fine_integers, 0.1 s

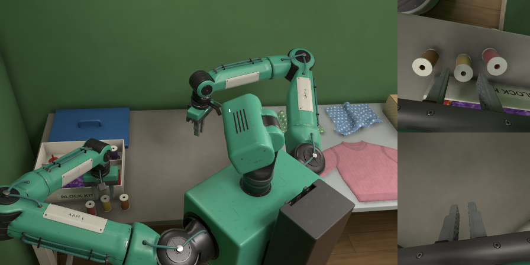R 467 -173 203, 0 0 -100, -33 94 0, 15. L 514 209 76, 0 0 -100, 56 83 0, 42. Base. Camera -329 563 1136, 55 -51 -66, -65 -76 5
46697,-17307,20301,-5242,30949,14,1472,51427,20915,7642,9248,29976,-57,4211,0,0,0

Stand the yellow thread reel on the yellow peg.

46665,-17302,20311,-5242,30948,15,1472,51493,20902,5719,9255,29954,-55,4211,3,-2,-2
